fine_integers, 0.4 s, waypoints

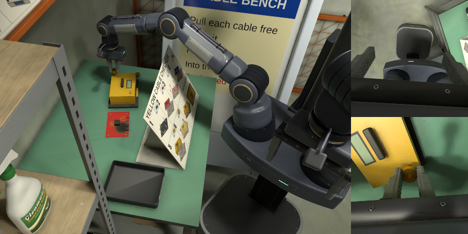R 178 -801 104, -1 0 -100, 47 -88 -1, 23. L 436 90 510, 0 0 -100, 0 -100 0, 110. Base. Camera 828 98 987, -52 -42 -74, -66 75 4
17803,-80075,10402,-30420,-7600,63,2304,43634,9016,51020,-31404,-1,33,11000,0,0,0

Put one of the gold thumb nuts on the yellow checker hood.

17548,-80157,9647,-30327,-8001,68,24,43655,9047,51018,-31391,-1,33,11000,-6,-5,-1
